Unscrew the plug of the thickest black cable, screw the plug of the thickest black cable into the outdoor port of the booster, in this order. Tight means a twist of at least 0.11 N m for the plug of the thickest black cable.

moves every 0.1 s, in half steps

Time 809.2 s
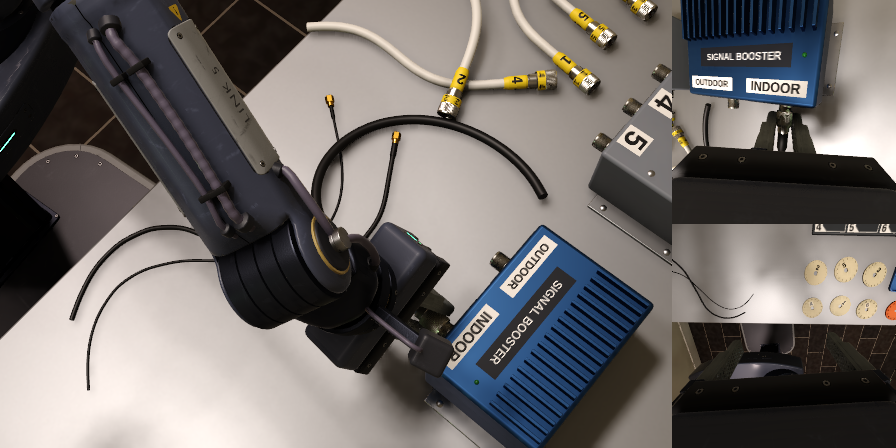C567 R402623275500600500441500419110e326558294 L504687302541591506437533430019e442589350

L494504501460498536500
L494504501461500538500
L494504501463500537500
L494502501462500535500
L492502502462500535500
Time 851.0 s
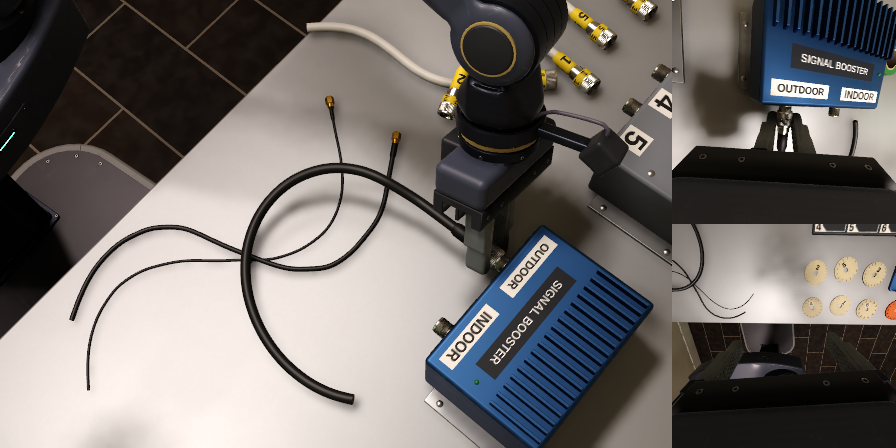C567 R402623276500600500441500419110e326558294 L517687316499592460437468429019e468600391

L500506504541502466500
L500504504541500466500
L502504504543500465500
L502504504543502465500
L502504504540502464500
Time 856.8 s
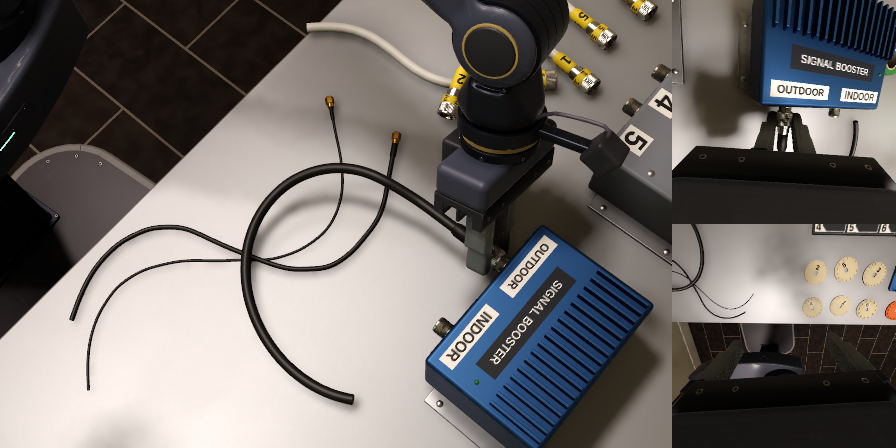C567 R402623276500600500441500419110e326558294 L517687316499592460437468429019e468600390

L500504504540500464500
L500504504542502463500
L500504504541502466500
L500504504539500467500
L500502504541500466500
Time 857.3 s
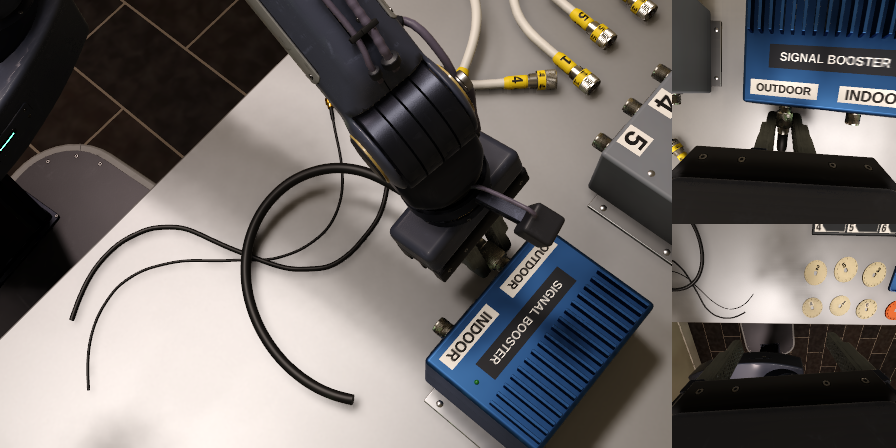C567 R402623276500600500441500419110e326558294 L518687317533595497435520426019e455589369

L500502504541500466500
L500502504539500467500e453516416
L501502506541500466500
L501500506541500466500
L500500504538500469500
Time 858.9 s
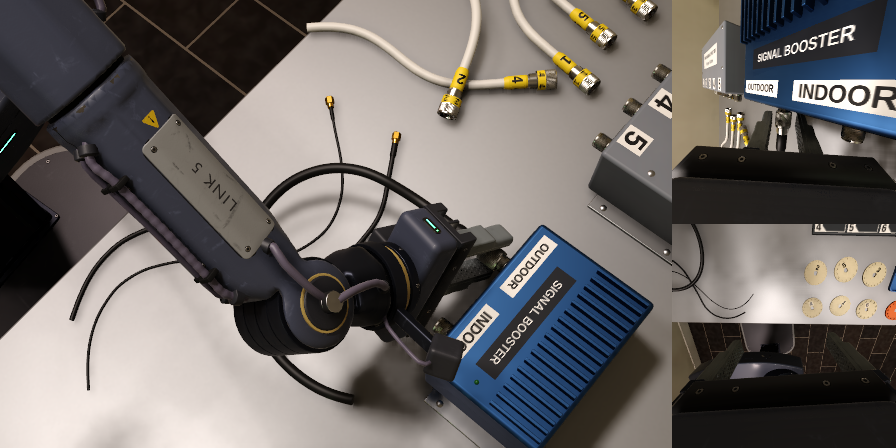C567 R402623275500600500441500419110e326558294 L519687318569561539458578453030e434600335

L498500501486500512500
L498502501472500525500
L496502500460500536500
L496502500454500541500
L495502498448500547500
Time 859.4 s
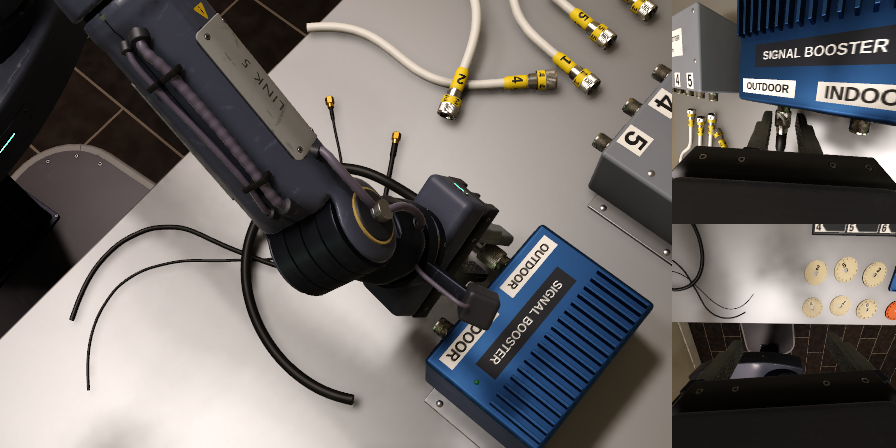C567 R402623275500600500441500419110e326558294 L518688317551584519442550435030e444591351

L496500497446500548500
L496498497446500548500
L496498497444500549500
L496496497444502549500
L496496496446502548500
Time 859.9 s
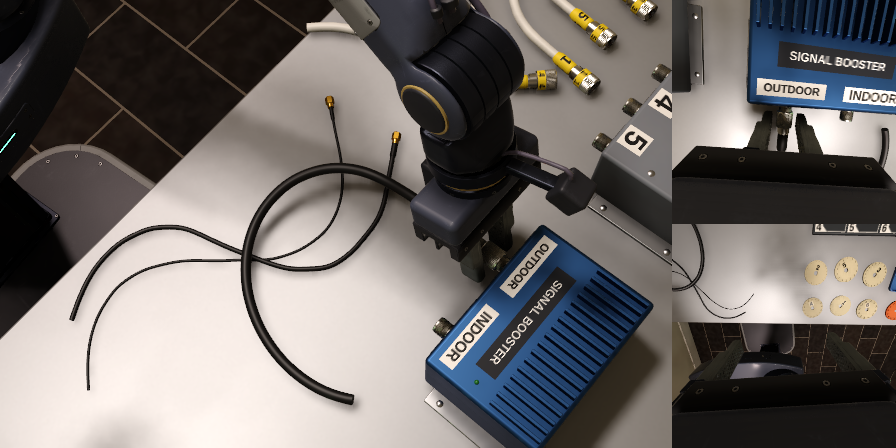C567 R402623276500600500441500419110e326558294 L517688316509596472434485426030e463594382

L496496496444500549500
L494496496444500549500
L495496498446500548500
L496496497448500544500
L496496497455500539500
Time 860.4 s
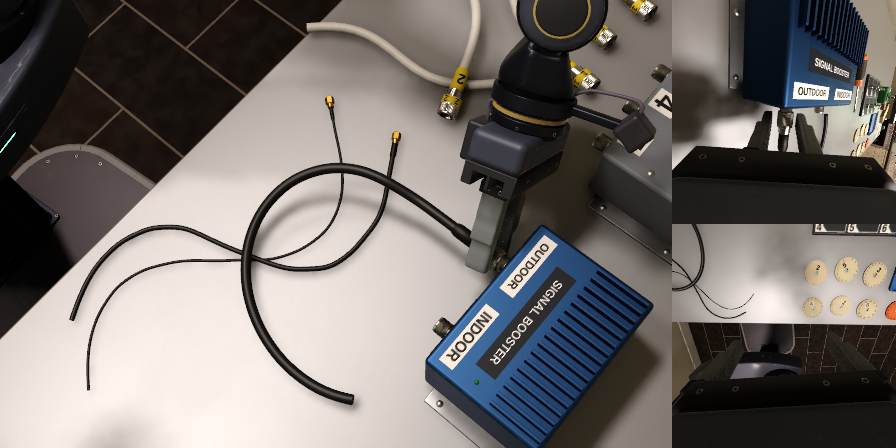C567 R402623276500600500441500419110e326558294 L516687315473567431454428448030e475617400

L496496500465500529500
L496498500478500518470
L496498500489500510500
hold
hold
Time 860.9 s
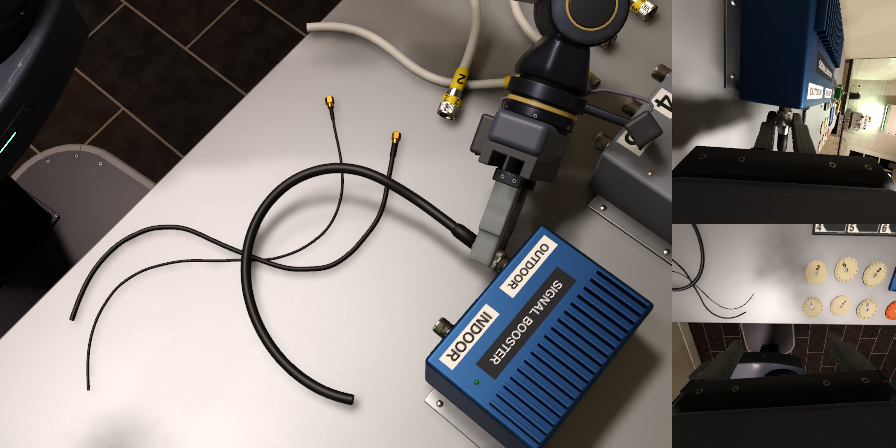C567 R402623276500600500441500419110e326558294 L516686315464548420467413463019e477628403

hold
hold
L498502501502500499500
L498502501506500495500
L498502501512500489500
L499504503523500479500
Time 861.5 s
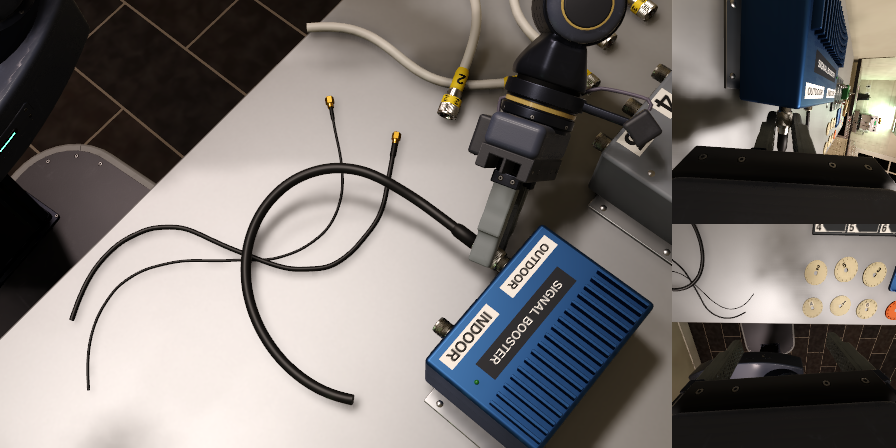C567 R402623276500600500441500419110e326558294 L516686315466555423462418458019e477626402

L499504503533500472500
L499506503537500468500
L499506503540500464500
L499506503542500463500
L499506503541500466500
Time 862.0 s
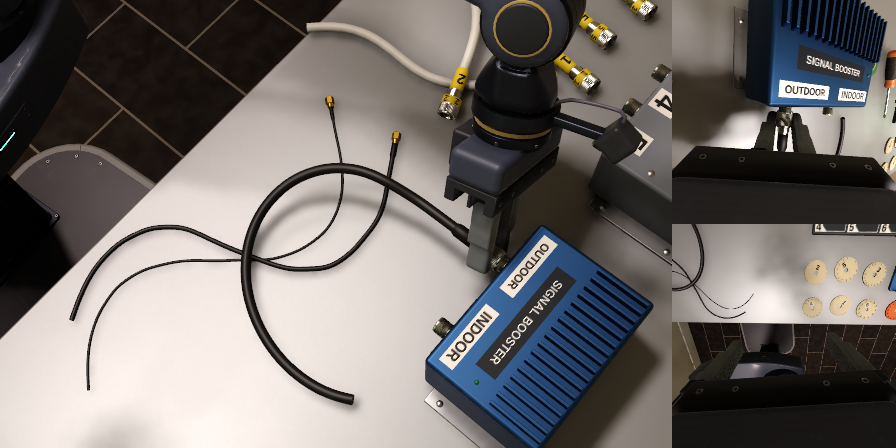C567 R402623276500600500441500419110e326558294 L517687316490586450441455433019e471605394

L500504504541500466500e467444445
L502504504540500464500
L502504504540500464500
L502504504540500464500
L500504504541502466500
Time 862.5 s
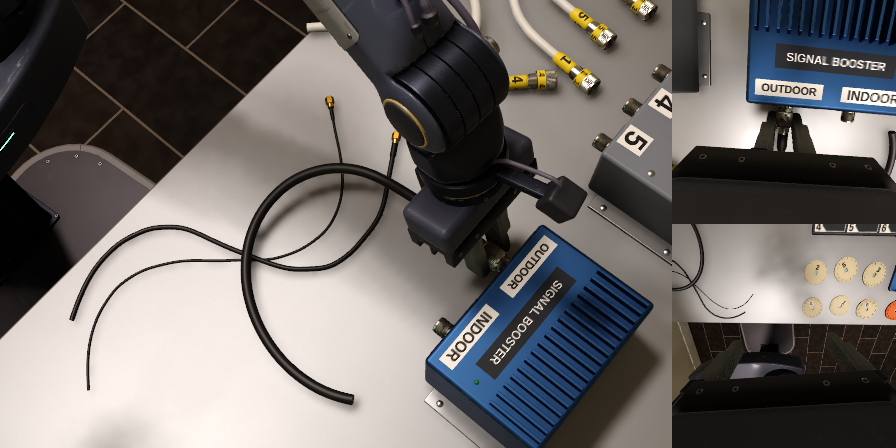C567 R402623276500600500441500419110e326558294 L517687317522596485434504425019e460591376

L500504504541502466500
L500502504542500463500
L502502504542500463500
L502502504541500466500
L502502504541500466500
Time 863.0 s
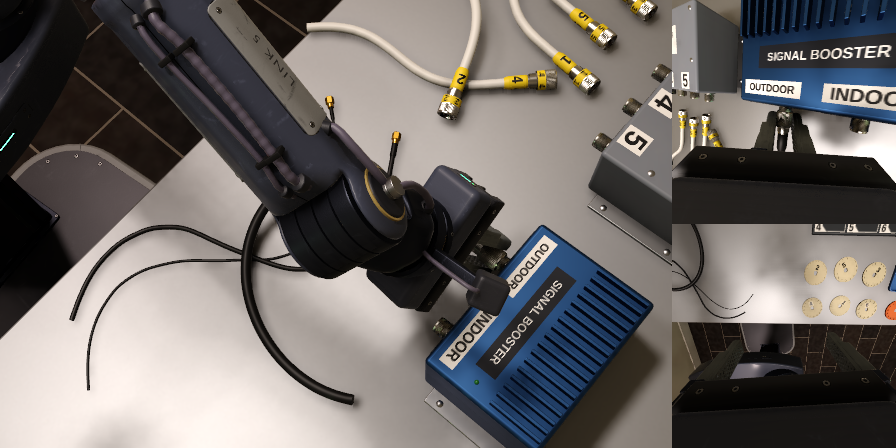C567 R402623275500600500441500419110e326558294 L518687318554582521444553436019e444590351

L502500504537502468500
L502500504536500470500
L500500504527500477500
L499500503518502486500
L499502503508500494500
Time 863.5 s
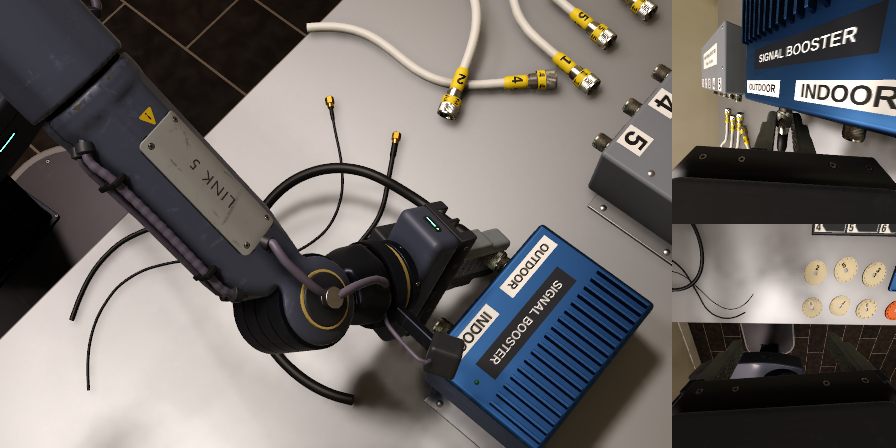C567 R402623275500600500441500419110e326558294 L519686318569561539458578453019e434599335

hold
L499502503
hold
L499502503498500501511
hold
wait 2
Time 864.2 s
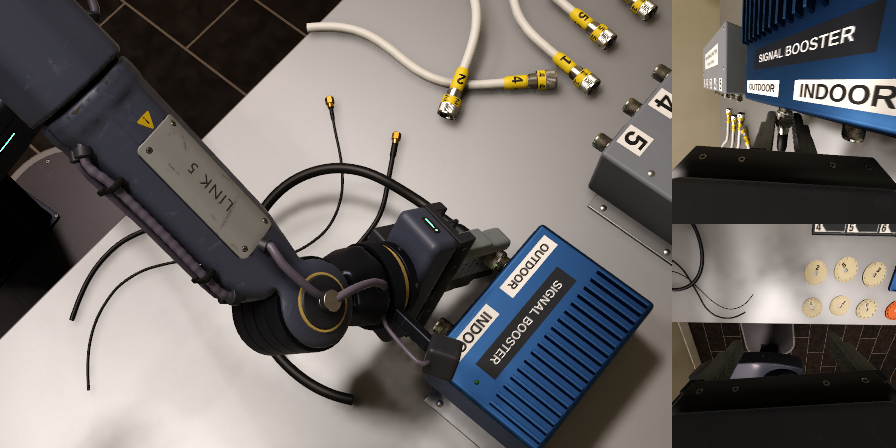C567 R402623275500600500441500419110e326558294 L519687318570560539458578453028e433600335

hold
L498498501
hold
L498498501494500505500
L498500501487500513500
L498502501474500524500
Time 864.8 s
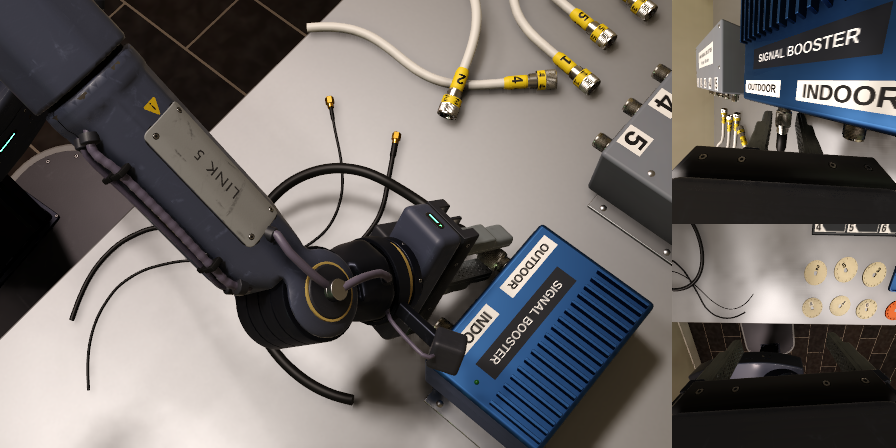C567 R402623275500600500441500419110e326558294 L519687318567565536455574449030e435598337

L498504501462500535500
L496502500452500542500
L495502498448500547500
L496500497446500548500
L496500497446500548500
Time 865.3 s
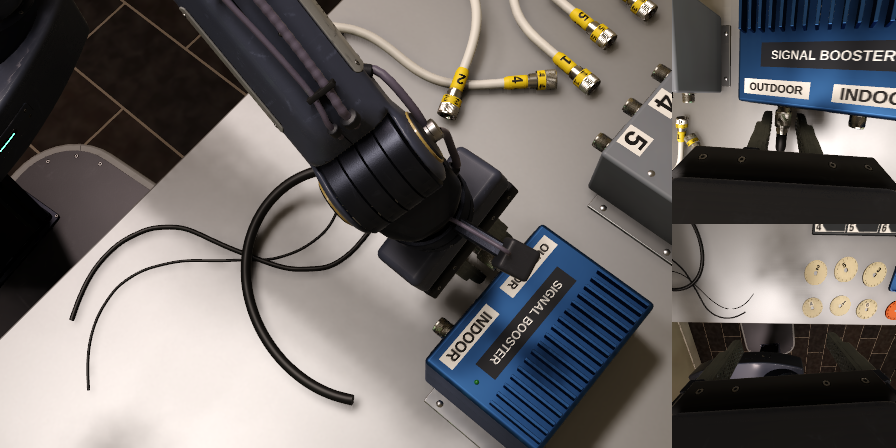C567 R402623276500600500441500419110e326558294 L518688317534594501436524427030e452589363

L496498496446500548500
L496496496446500548500
L496496496444500549500
L494498496444500549500
L495498498444500549500
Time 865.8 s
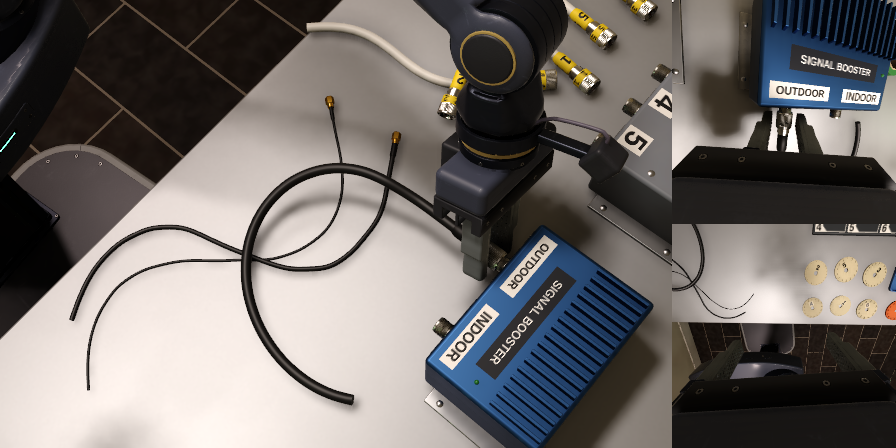C567 R402623276500600500441500419110e326558294 L517688316493588454440459431030e469601391

L495496498443502547500
L495494498447502545500
L496494497456500541500
L495496498468500530500
L495498498480500517470
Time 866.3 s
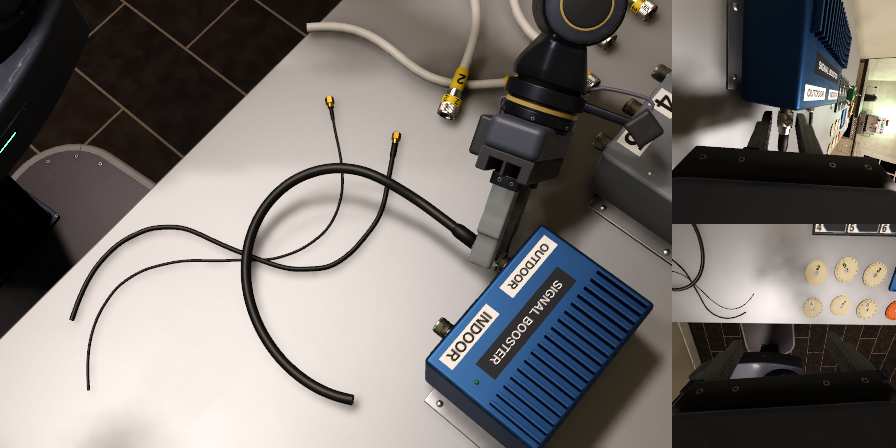C567 R402623276500600500441500419110e326558294 L517687315467556424462418457030e477625402

L496498500488500508500
hold
hold
hold
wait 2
L498502501506500495500
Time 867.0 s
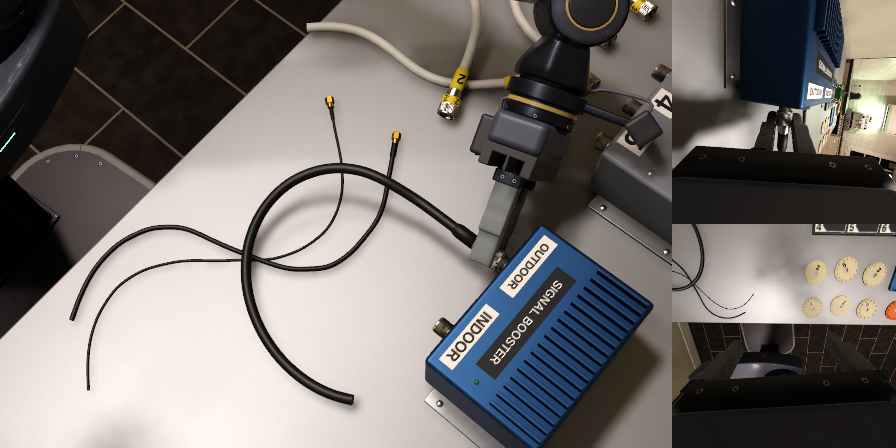C567 R402623276500600500441500419110e326558294 L516686315464548420467413463019e477628402

L498502501512500489500
L500504500523500479500e492456493
L500504500533500472500
L501506502537500468500
L501506502540500464500
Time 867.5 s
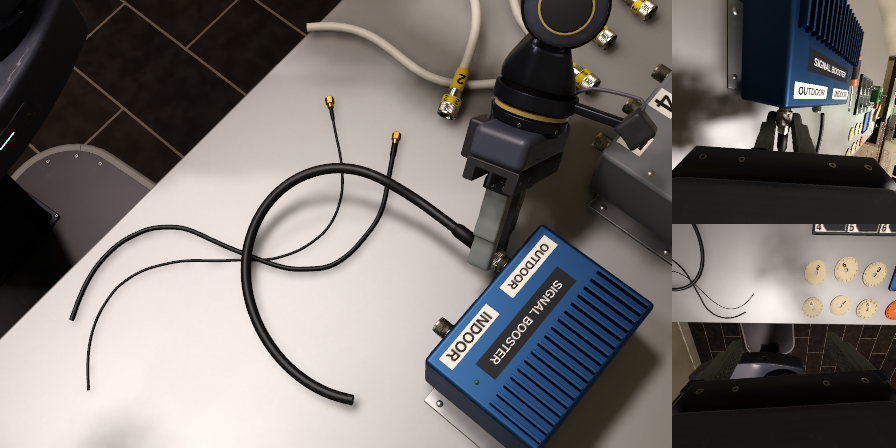C567 R402623276500600500441500419110e326558294 L516687316476571434451432445019e474614399

L501506502542500463500
L501506502542500463500
L502504504542500463500
L502504504540500464500
L502504504540500464500
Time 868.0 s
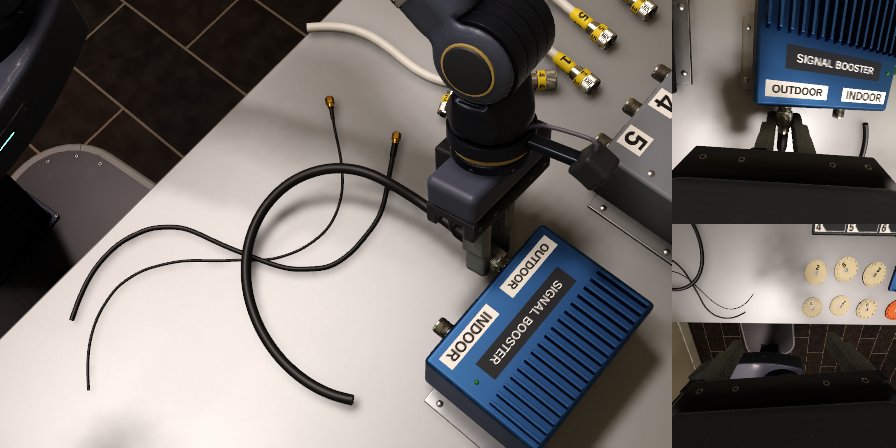C567 R402623276500600500441500419110e326558294 L517687316506594467435479427019e464595384

L502504504540500464500
L502504504540500464500
L502504504541502466500
L502502504541502466500
L502502504540500464500e450510415
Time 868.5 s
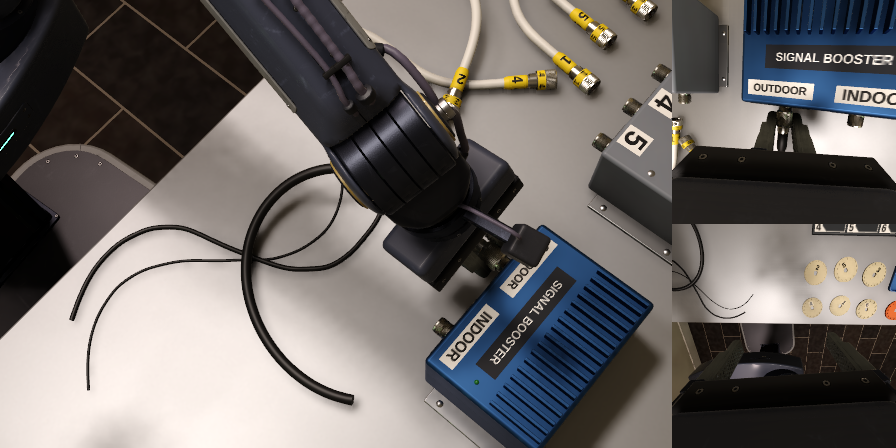C567 R402623276500600500441500419110e326558294 L518687317538592504437530429019e450588361

L502502504540500464500
L502502504541500466500
L502500504539500467500
L502500504536502468500
L502500504525502478500
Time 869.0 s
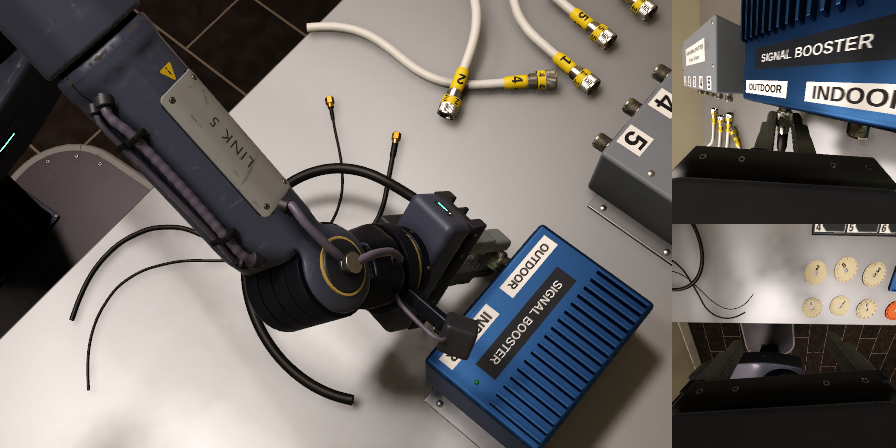C567 R402623275500600500441500419110e326558294 L519687318565567534454572448019e436597339

L501500502516500487500
L499502503508500494500
hold
hold
L499502503500500500511
hold
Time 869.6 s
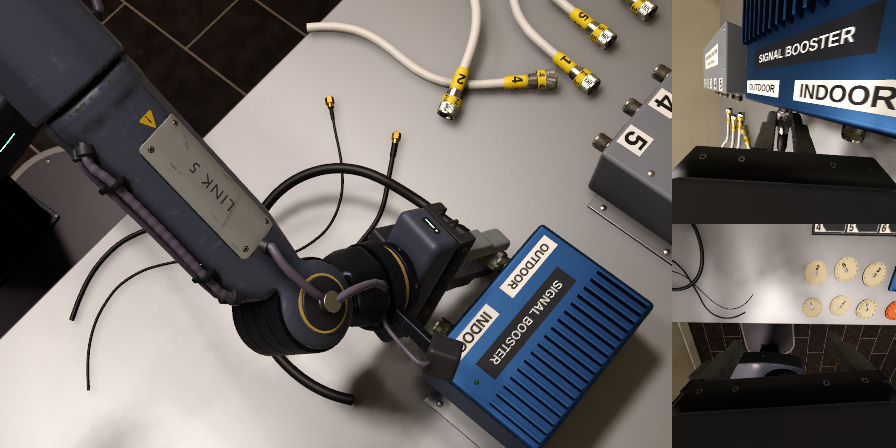C567 R402623275500600500441500419110e326558294 L519686318570560539459578453019e434600335

hold
hold
hold
L498498501
L498498501498500501500
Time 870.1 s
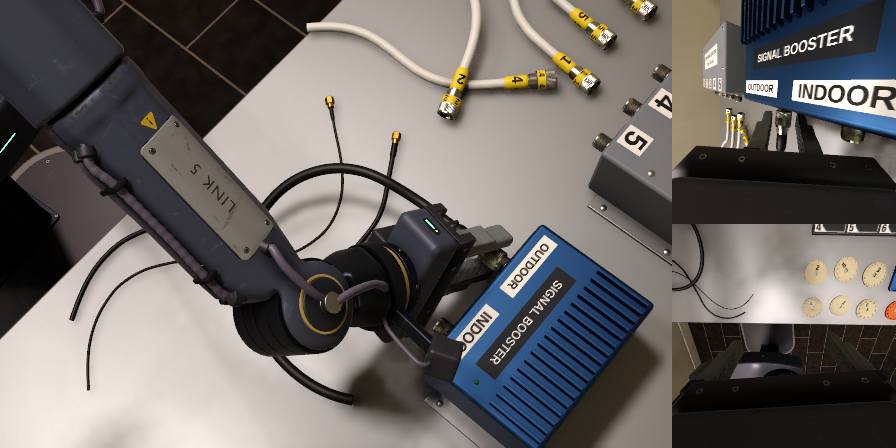C567 R402623275500600500441500419110e326558294 L519687318570560539459578453030e434600335

L498498501494500505500
L499500503487500513500
L498502501472500525500
L497504499460500536500
L496504500452500542500
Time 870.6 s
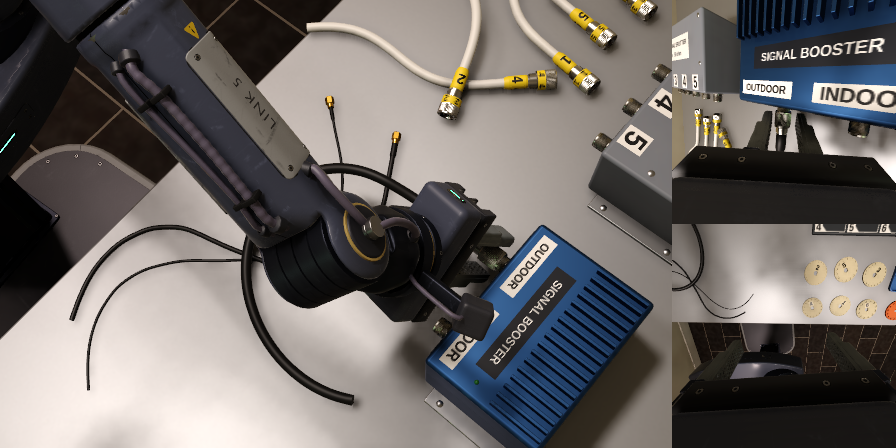C567 R402623275500600500441500419110e326558294 L518688318554581523444555438030e441593346

L496502500448500544500
L496498497446500548500
L496498496446500548500
L496498496446500548500
L496498496444502549500
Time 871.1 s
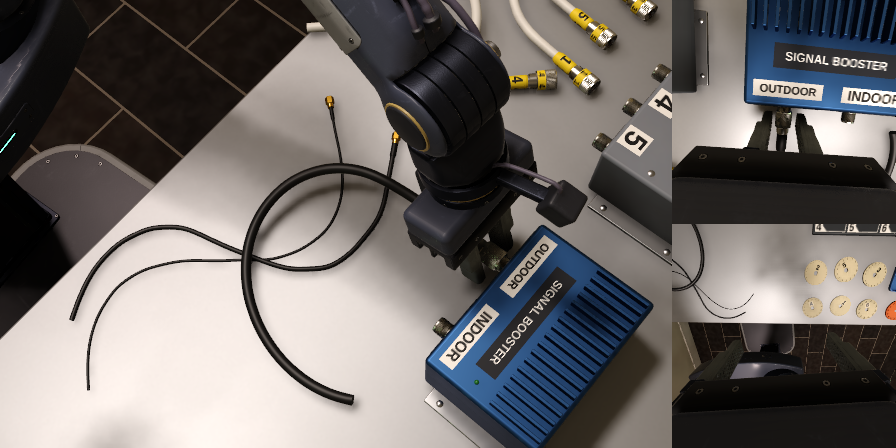C567 R402623276500600500441500419110e326558294 L517688316514596477434492425030e460591376

L496498497444502549500
L495496498444500549500
L494496496444500549500
L494496496444500549500
L495496498448500544500
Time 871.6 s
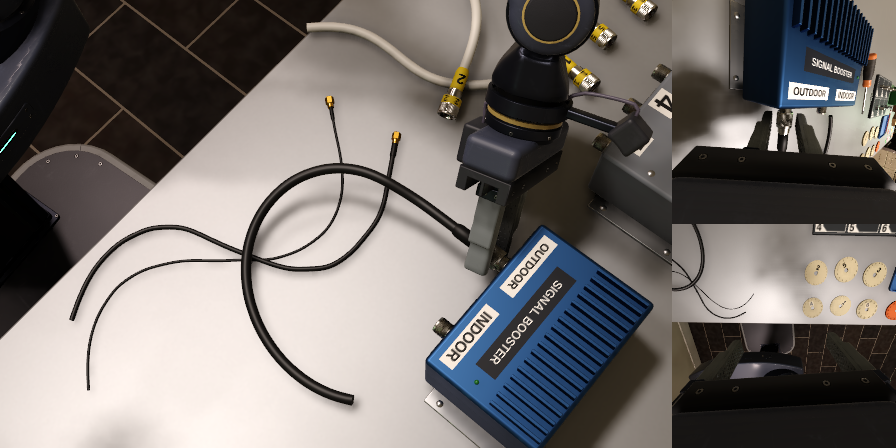C567 R402623276500600500441500419110e326558294 L516687315476571434451432445030e473612398

L497496499454500541500
L497496499466500531500
L495498498480500517470
L495498498490500507500
hold
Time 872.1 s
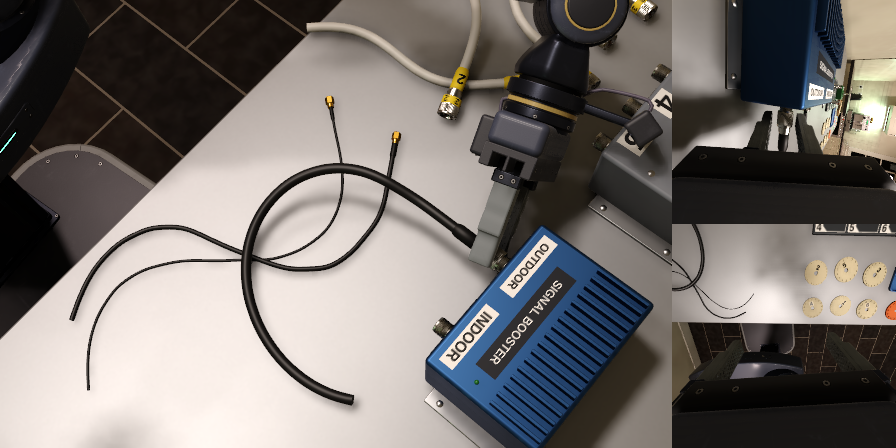C567 R402623276500600500441500419110e326558294 L516686315464548420467413463029e477628403

hold
hold
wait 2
L498502501505500497500
L498502501512500489500
L498504501523500479500
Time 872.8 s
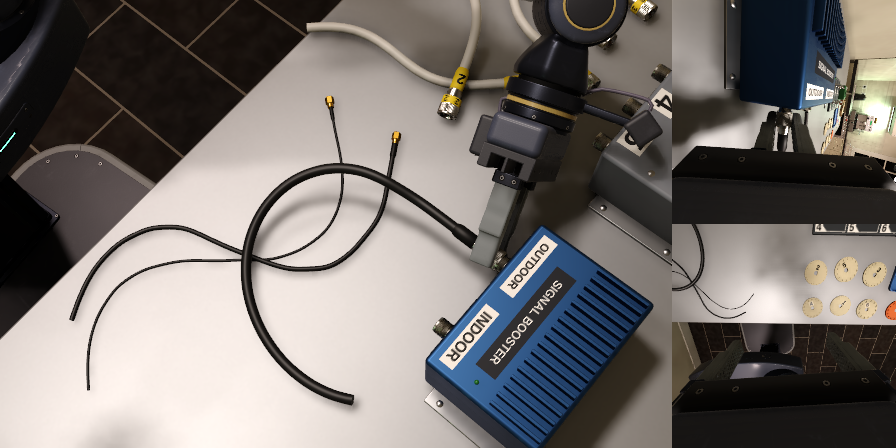C567 R402623276500600500441500419110e326558294 L516686315466552422464416460019e477626402

L499504503533500472500
L499506503539500467500
L499506503541500466500
L499506503543500465500
L500504504542500463500
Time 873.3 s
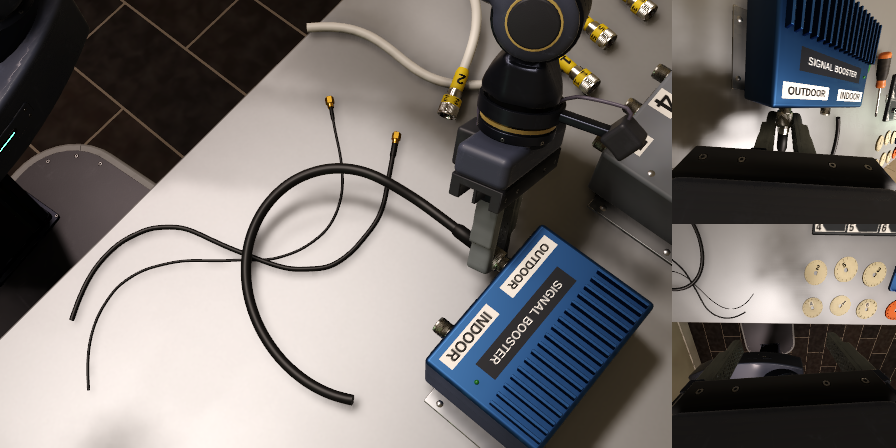C567 R402623276500600500441500419110e326558294 L517687316487583446443449435019e471605394

L500504504540502464500
L500504504541502466500
L500504504543500465500
L500504504540500464500
L500504504540502464500
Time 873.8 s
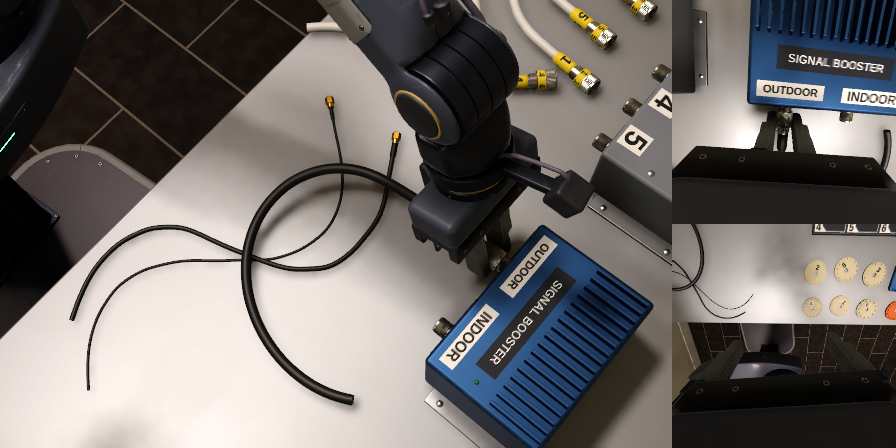C567 R402623276500600500441500419110e326558294 L518687317519597482434500425019e459591375

L500502504541502466500e454488418
L500502504543500465500
L500502504541500466500
L500502504541500466500
L500500504541500466500
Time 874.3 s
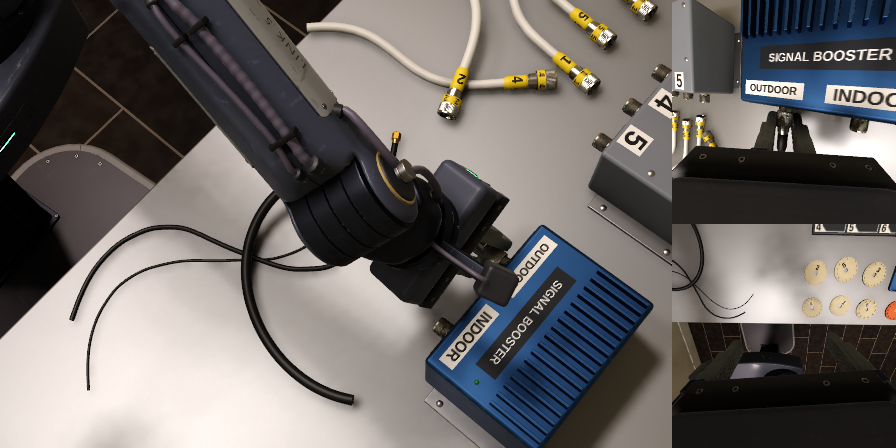C567 R402623275500600500441500419110e326558294 L518687317551584518442549434019e444590351

L500500504539500467500
L500500504535500471500
L500500504525500478500
L499500503516500487500
L499500503508500494500
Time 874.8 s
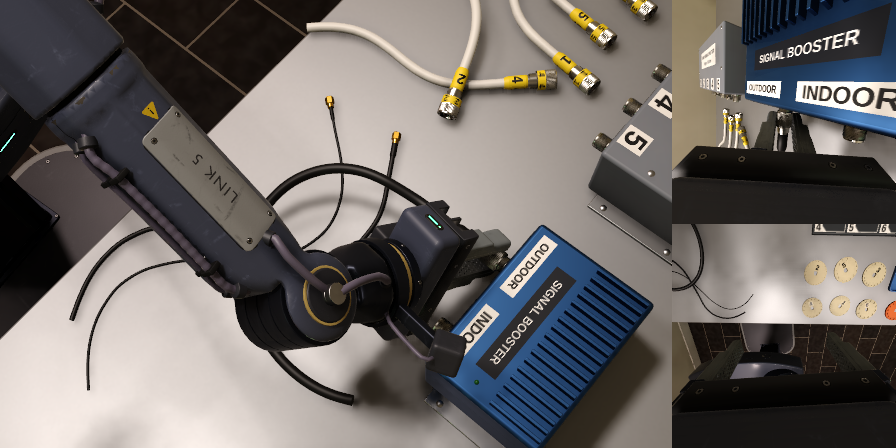C567 R402623275500600500441500419110e326558294 L519686318569561538458577452019e434599335

hold
hold
L499502503500500500511
hold
hold
hold
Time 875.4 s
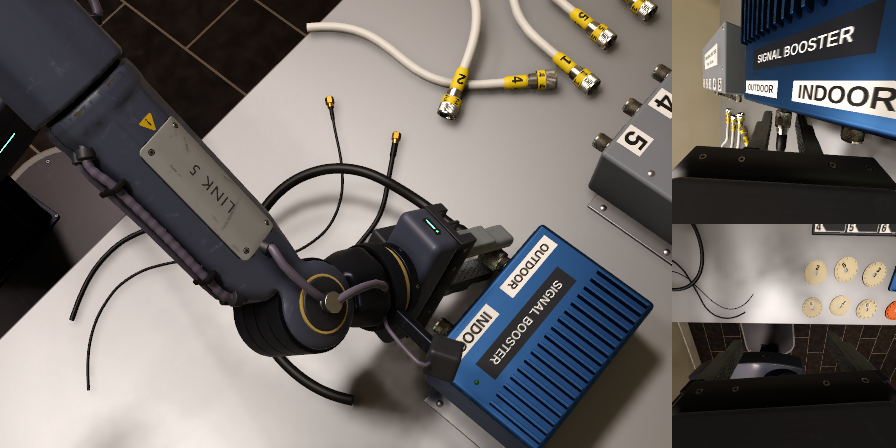C567 R402623275500600500441500419110e326558294 L519687318570560539459578453030e433600335

L498498501499500503500
L498498501494500505500
L498500501486500512500
L498502501474500524500
L498502501462500535500
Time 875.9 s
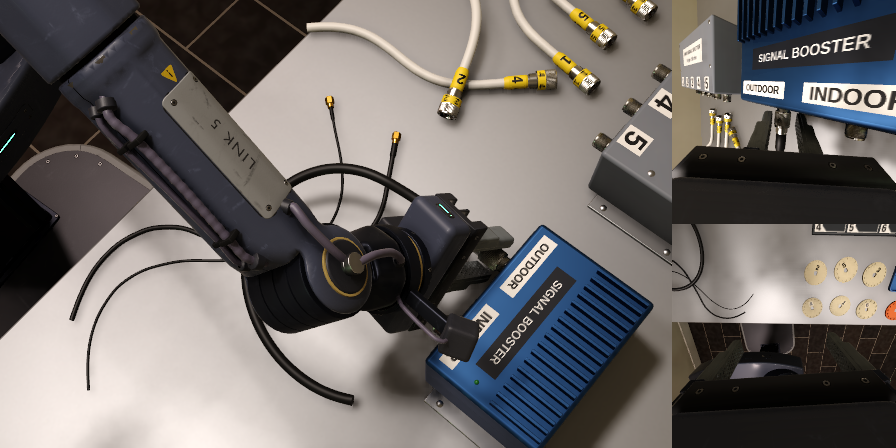C567 R402623275500600500441500419110e326558294 L519687317560574529449564443030e437596340

L496502502452500542500
L495502498448500547500
L496500496444500549500
L496498496446500548500
L496498497444500549500
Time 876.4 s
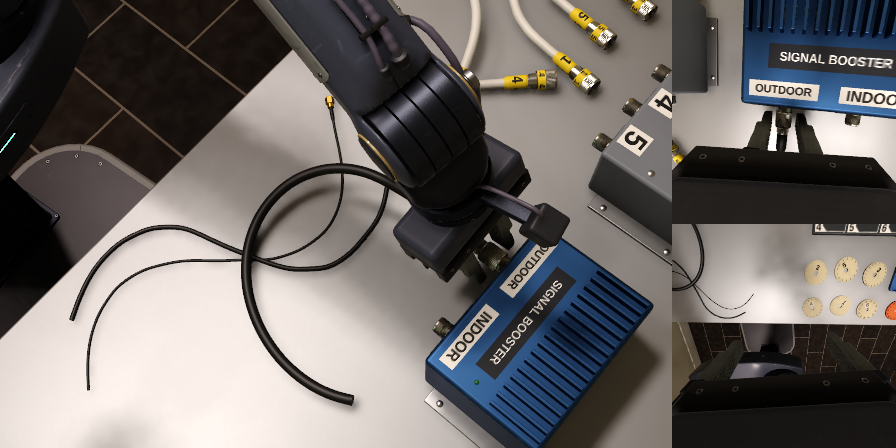C567 R402623276500600500441500419110e326558294 L517688316522597487434505425030e456590369

L496498496444502549500
L496496496444500549500
L494496496444500549500
L494496496446500548500
L496496497444500549500
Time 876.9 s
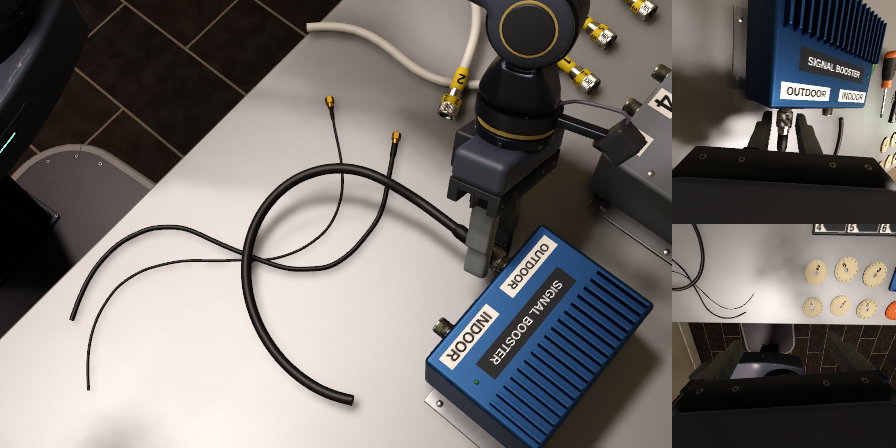C567 R402623276500600500441500419110e326558294 L517687315482579441446442439030e471606394

L496496497447500545500
L496496500455500539500
L496496500465500529500
L495498498478502518470
L495498498
